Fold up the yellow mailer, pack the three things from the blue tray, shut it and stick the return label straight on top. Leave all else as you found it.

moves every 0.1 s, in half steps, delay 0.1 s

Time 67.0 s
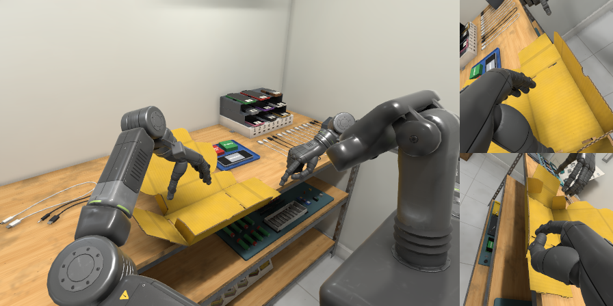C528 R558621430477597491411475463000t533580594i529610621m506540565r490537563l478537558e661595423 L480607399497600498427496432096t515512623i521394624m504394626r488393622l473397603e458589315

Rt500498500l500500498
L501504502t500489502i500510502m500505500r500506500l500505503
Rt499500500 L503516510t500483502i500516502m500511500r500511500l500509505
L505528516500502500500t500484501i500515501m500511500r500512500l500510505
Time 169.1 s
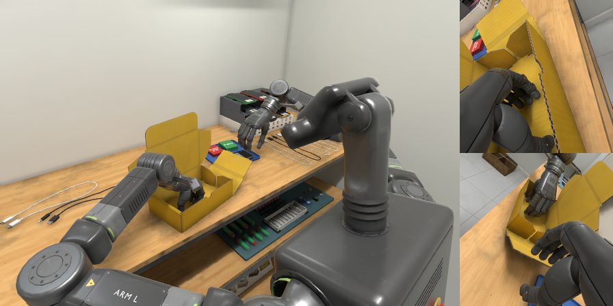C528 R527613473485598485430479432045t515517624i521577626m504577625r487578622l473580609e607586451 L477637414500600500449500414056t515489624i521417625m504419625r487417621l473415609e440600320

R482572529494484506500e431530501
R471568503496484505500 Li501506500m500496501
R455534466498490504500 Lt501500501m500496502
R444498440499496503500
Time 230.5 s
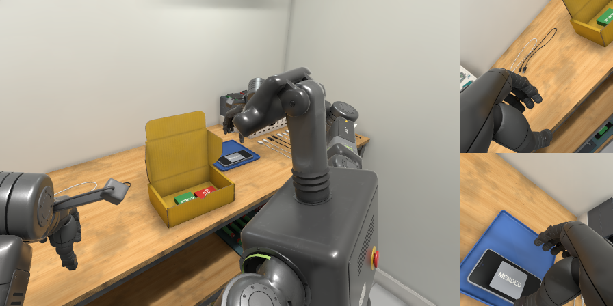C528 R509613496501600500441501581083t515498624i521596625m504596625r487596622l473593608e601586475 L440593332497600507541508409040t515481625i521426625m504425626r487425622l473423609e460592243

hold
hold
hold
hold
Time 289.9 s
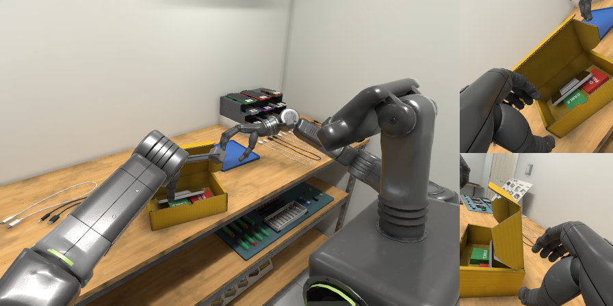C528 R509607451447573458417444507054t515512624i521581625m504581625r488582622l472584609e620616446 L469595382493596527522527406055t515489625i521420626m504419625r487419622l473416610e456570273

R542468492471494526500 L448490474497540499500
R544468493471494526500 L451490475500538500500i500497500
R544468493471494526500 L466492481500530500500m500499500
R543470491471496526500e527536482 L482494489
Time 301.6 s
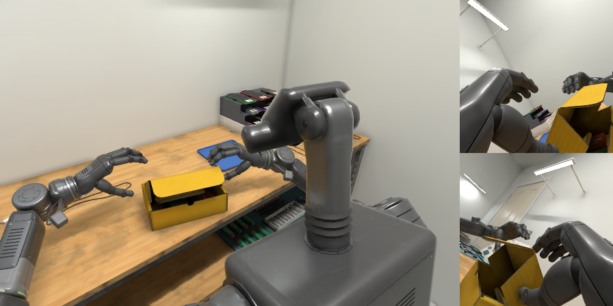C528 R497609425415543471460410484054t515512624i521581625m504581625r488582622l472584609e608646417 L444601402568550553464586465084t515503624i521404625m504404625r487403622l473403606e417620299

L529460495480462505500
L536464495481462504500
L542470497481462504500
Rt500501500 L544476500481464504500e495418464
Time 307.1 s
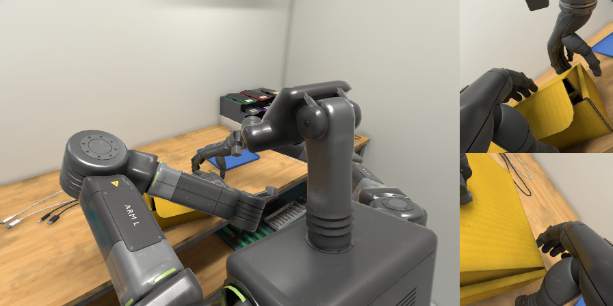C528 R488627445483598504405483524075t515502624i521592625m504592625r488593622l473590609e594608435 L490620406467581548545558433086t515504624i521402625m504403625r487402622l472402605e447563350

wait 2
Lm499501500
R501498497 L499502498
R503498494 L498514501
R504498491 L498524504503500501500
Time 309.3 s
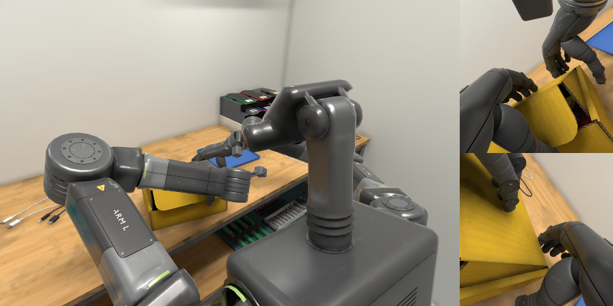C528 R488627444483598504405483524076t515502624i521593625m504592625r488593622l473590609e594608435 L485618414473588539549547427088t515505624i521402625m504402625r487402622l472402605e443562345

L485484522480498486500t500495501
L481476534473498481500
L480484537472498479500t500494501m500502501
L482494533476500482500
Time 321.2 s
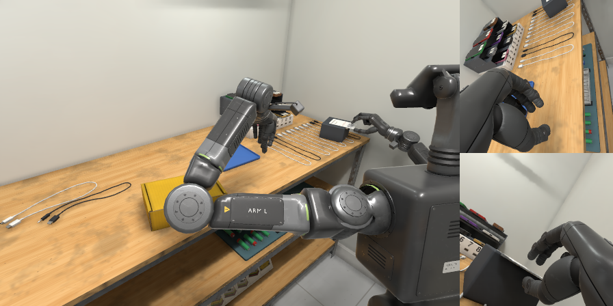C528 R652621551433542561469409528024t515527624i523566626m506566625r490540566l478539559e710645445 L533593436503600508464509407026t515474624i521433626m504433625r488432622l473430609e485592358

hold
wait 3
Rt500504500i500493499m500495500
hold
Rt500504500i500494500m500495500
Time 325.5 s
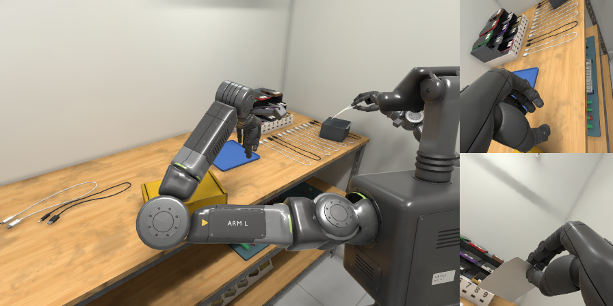C528 R637592537431542559468409527000t515540623i523550625m506551625r490542556l478542551e708629441 L519593425503600508467508406026t515474624i521433626m504433625r488432622l473430609e473592346

B477557517
B475562518
B474564519
B473566520
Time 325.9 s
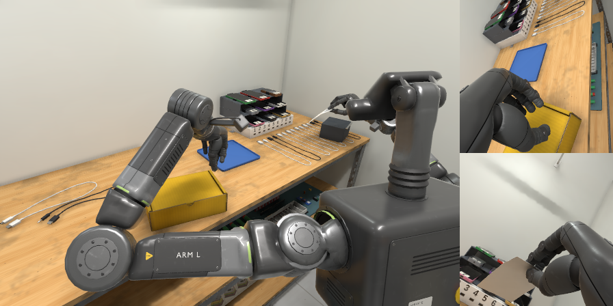C528 R611593526429542556467409526000t515540623i523550625m506551625r490542556l478542551e682629431 L497593409502600508471508405026t515474624i521433626m504433625r488432622l473430609e452592324

B472567521
B473567520
B474565520
B474564519
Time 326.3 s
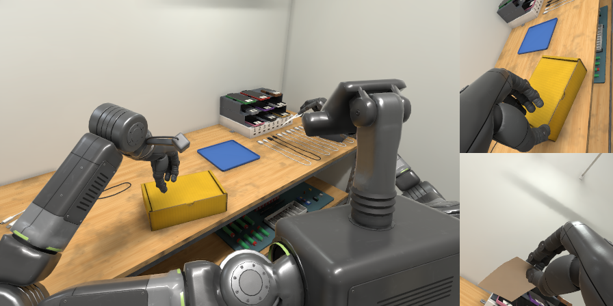C528 R576592508426542552465409524000t515540623i523550625m506551625r490542556l478542551e653629418 L469593384502600508477509403026t515474624i521433626m504433625r488432622l473430609e429592298

B476559518
B478554516
B480549515
B483542513
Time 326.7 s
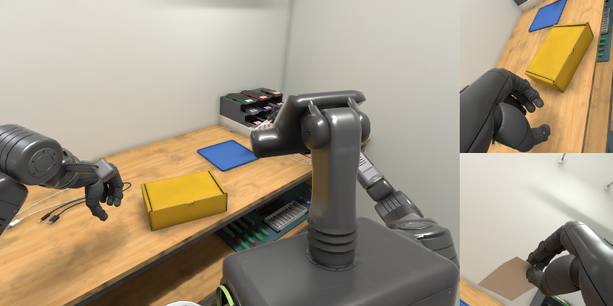C528 R541592487423542547464409522000t515540623i523550625m506551625r490542556l478542551e626629404 L442593357502600509483509402026t515474624i521433626m504433625r488432622l473430609e410592272

B486535511
B489527508
B492520505
B496511503
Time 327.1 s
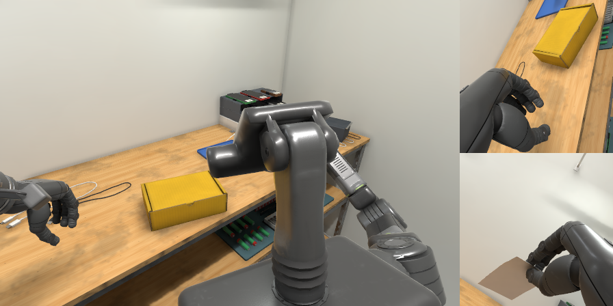C528 R524592476421542545463409521000t515540623i523550625m506551625r490542556l478542551e611629395 L429593343502600509486509401026t515474624i521433626m504433625r488432622l473430609e399592256

hold
hold
hold
hold
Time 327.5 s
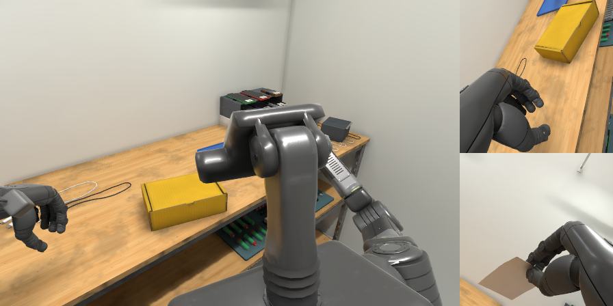C528 R520593474421542544463409521000t515540623i523550625m506551625r490542556l478542551e608629394 L426593340501600508486509401026t515474624i521433626m504433625r488432622l473430609e397592254

hold
hold
Rt502513495i498491496m500492495r500501500
hold
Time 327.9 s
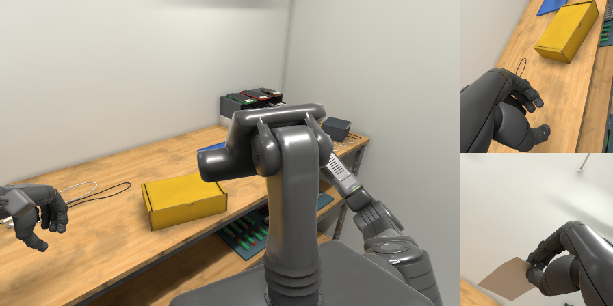C528 R520592473421542544463409520000t515540623i523550625m506551625r490542556l478542551e608629394 L426593340501600508486509401026t515474624i521433626m504433625r488432622l473430609e397592253

hold
hold
R496498489500504500500 L503500510500504500500
R490498478500508500500 L505502520500508500500
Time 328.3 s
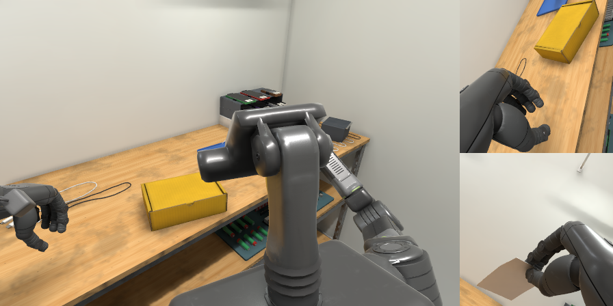C528 R520592474421542544463409520000t516540624i525549625m507551625r490543556l478542551e608629394 L426593340501600508486509401026t515474624i521433626m504433625r488432622l473430609e397592253

R486498469500510500500 L505502529498512501500
R486496469500508500500 L505502529498512501500
R485496467500508500500 L508502530500512500500
R478496462502504499500e516490495 L507502528500510500500
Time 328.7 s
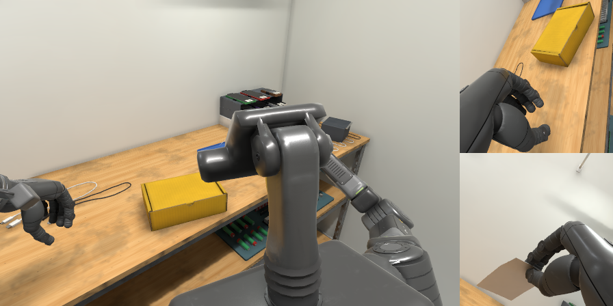C528 R518592469423542548464409523000t516540624i525549625m508551625r490543556l478542551e614626392 L426594345502600507480508402026t515474624i521433626m504433625r488432622l473430609e396590258

R480496461502506499500e479546491 L506502531501510502500
R479500459500512500500e445592488 L506504538499514503500
R480502458498518501500e427604482 L509504548498518501500
R476500451501520502500e417598481 L510506554498520501500
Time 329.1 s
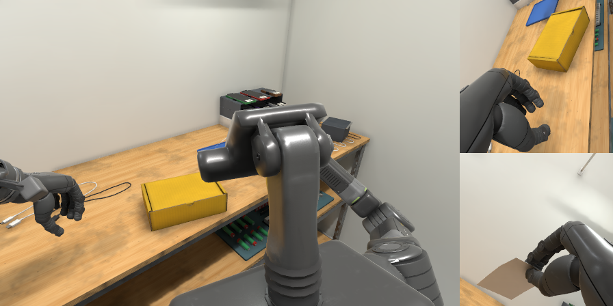C528 R514592463425543551464410523000t516540624i525549625m508551625r490543556l478542551e612631391 L427595350502600507474508404026t515474624i521433626m504433625r488432622l473430609e395588263

R472498447500520500500t503514495m498492496e409588479 L512506560498522501500
R459500429500524500500 L514508577499528503500
R446500414500530500500 L519508593498536501500
R436504405500534500500 L520512606498540501500
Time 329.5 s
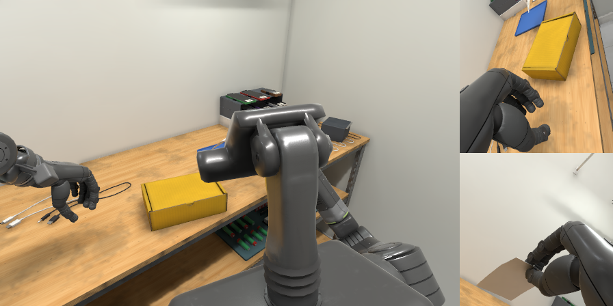C528 R509593454432543560468410528000t516540624i525549625m507551625r490543556l478542551e595649386 L429596361502600505461505408026t515474624i521433626m504433625r488432622l473430609e393585275

R433506407502534499500e366552452 L519514609499540503500e516482616
R430508407502534499500e393528462 L521514608499540503500
R429508409502534499500e415508480 L523512607498538504500
R426510416500534500500e423492494 L523512607498538504500
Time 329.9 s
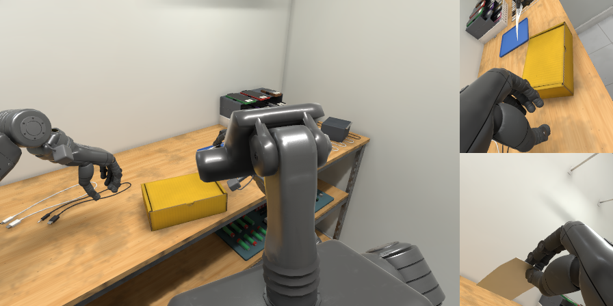C528 R495595435448543574475410535000t516540624i525549625m507551625r490543556l478542551e570660378 L433599384502600503436503424026t515474624i521433626m504433625r488432622l473430609e396582297

R420514421500532500500e421478504 L523512607498540504500
R413516430500532500500e421464511 L521512608499540503500
R418518439502530499500e420464505 L520510599499536503500
R447510461503520501500e443476498 L514504564501522502500
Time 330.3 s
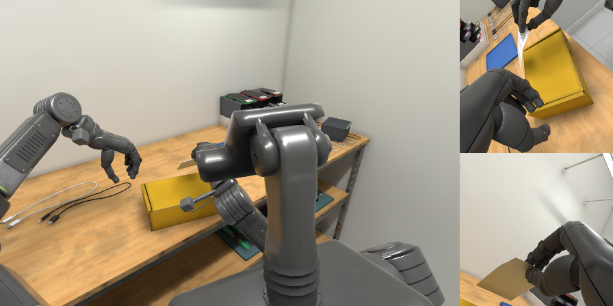C528 R480598420465543583483410540000t516540624i525549625m507551625r490543556l478542551e555657377 L436602405501600500418501443026t515474624i521433626m504433625r488432622l473430609e406580322

hold
R500496496500502500500
hold
R504498500 L502498499500500500500
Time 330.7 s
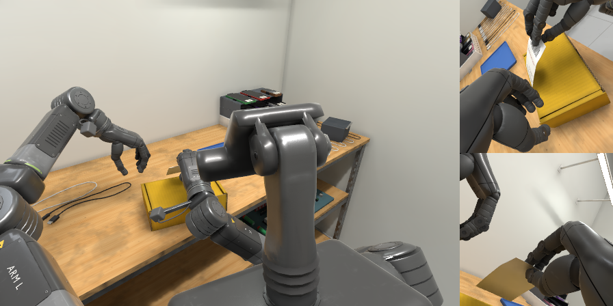C528 R473599415473542587487409540000t516540624i525549625m507551625r490543556l478542551e547654377 L438603413500600500412500452026t515474624i521433626m504433625r488432622l473430609e414580332

hold
hold
hold
hold
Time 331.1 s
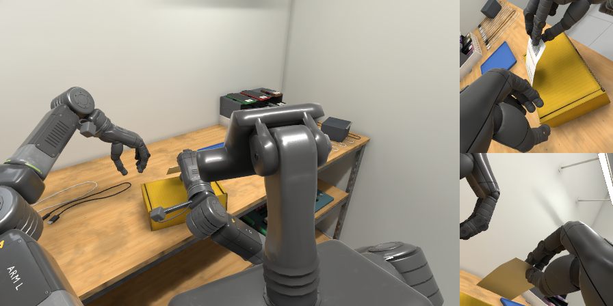C528 R473599415473542586487409540000t516540624i525549625m507551625r490543556l478542551e547654377 L438603413500600500412500452026t515474624i521433626m504433625r488432622l473430609e414580332

hold
R504496500 L502496496
hold
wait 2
R499514498500502500500
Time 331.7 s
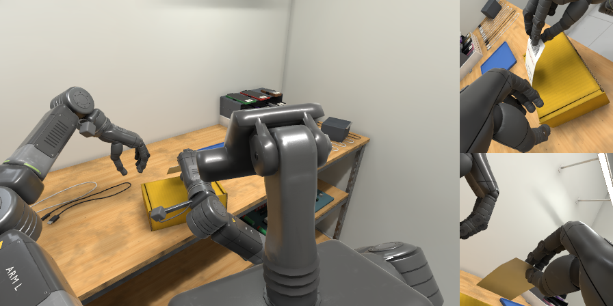C528 R474599415473542586487409540000t516540624i525549625m507551625r490543556l478542551e547654377 L438603413500600500412500452026t515474624i521433626m504433625r488432622l473430609e414580331

R497530499500504500500
R497540499
R501534497 L510498501
R505532493495500499500 L534502515
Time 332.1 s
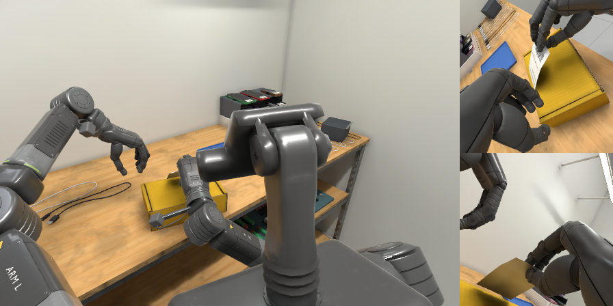C528 R473605415475542587488409541000t516540624i525549625m507551625r490543556l478542551e548656375 L438603413500600500412500452026t515474624i521433626m504433625r488432622l473430609e413580331

R508532486489500497500 L565508532
R511532482485500495500 L582514543
R511530482482500492500e496506489 L588520544
R509528483482500492500e496500498 L586524541
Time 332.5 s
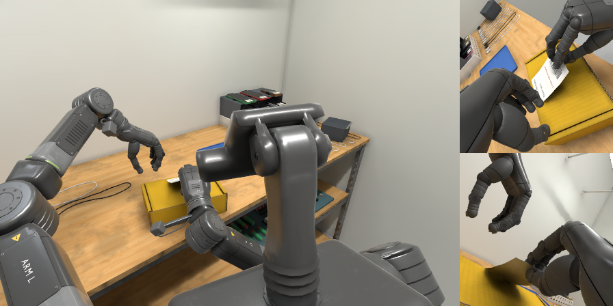C528 R474611413476549584485413547000t516540624i525549625m507551625r490543556l478542551e550660372 L449605419500600500412500452026t515474624i521433626m504433625r488432622l473430609e418580336

R506522487484500493500e499494505 L582530538
L577540537
L568550530
L547550517
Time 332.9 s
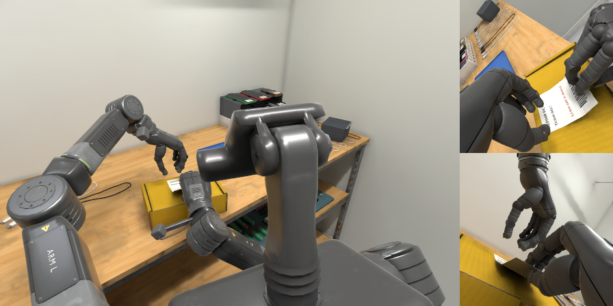C528 R475616411478557579482418554000t516540624i525549625m507551625r490543556l478542551e550659372 L462611426500600500412500452026t515474624i521433626m504433625r488432622l473430609e426582344

R502498499 L523540503e500516504
L504530495
L500524493
L501514495
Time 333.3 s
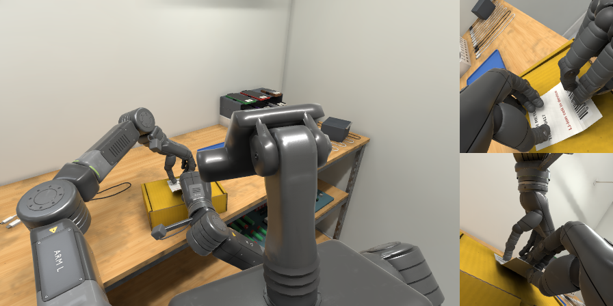C528 R475616411478557579482418554000t516540624i525549625m507551625r490543556l478542551e549660372 L468620428500600500412500452026t515474624i521433626m504433625r488432622l473430609e427586346

Rt504514495i496491496
Lt501500500
hold
Li501499500
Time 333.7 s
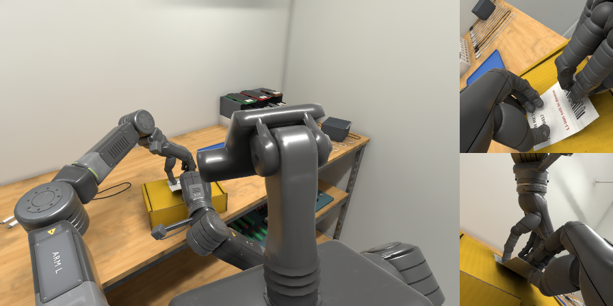C528 R475616411478557579482418554000t516540624i523549625m507551625r490543556l478542551e550660372 L468620427500600501412501452026t514474624i521433626m504433625r488432622l473430609e426587345

Rt502507498i499495498m499496498
Rt500501500i501500500m500499500 Lt502500501
Rt500499500i500501500m500501500
Rt500498500i500502500m500502500
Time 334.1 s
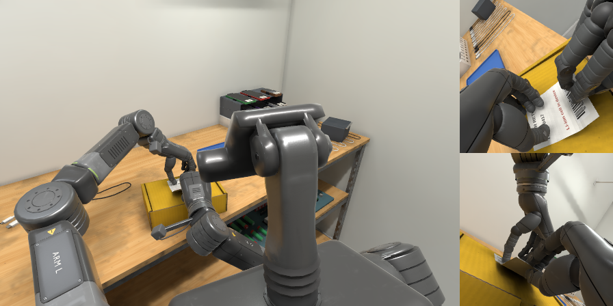C528 R475616411478557579482418554000t516539624i524550625m506551626r490543556l478542551e550660372 L468620427500600501412500452026t514473624i522433625m504433625r488432622l473430609e426587345

Rt500498500i500502500m500502500
Rt500497500i500503500m500503500 Lt502501500
Rt500491500i500510500m500509500r500499502l501498502
Rt499490500i500510500r500498506l500499503
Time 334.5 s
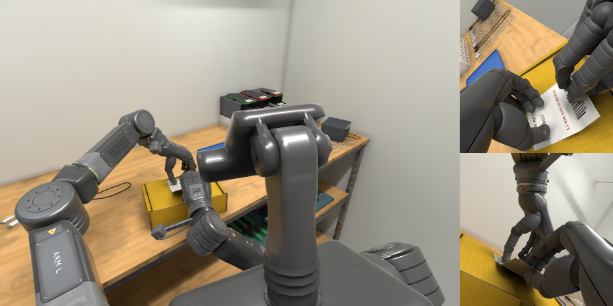C528 R475616411478557579482418554003t516536624i523553625m506554625r490543556l478542551e550660372 L468620428500600501412500452026t514473624i522432625m504433625r488432622l473430609e427587345

Rt499491500m500506500r500499505l501498506 Lt503501500
Rt499494500r500499503l500499504
Rm500501500r500500502 Li499500500
Rr500500502l500500502
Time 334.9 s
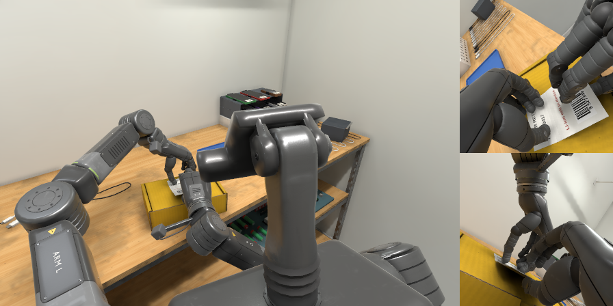C528 R475616411478557579482418554021t515526624i523562625m506562625r490541562l478540556e550660372 L468620428500600501412500452026t515474624i522432625m504433625r488432622l473430609e427587345

Rr500500502
Rt499501500r500500502
Rr500500502l501500501
Rt499502500 Lm500499501
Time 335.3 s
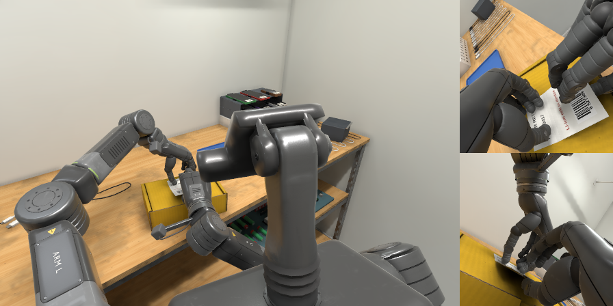C528 R475616411478557579482418554022t515525624i523562625m506562625r490541564l478540558e550660372 L468620428500600501412500452026t516474624i521433625m504433625r488432622l473430609e427587345

Rt499502500l501500501 Li500501500
Rt499502501r500499501e510478529 Lt501500501
Rt499502501e519452561
Re525432580
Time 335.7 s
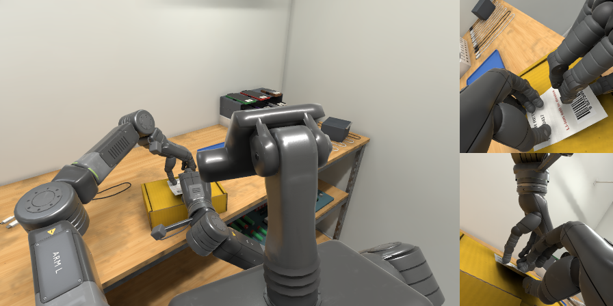C528 R475616411478557579482418554020t515527625i523562625m506562625r490540566l479540559e550659374 L468620427500600501412501452026t516474625i521433625m504433625r488432622l473430609e426587345

R502498499t500502500e522424578 Li500499500
R502498499l500499500e518420571
Re515416565
Rt500500499e512416558 Lt500501500m500499500
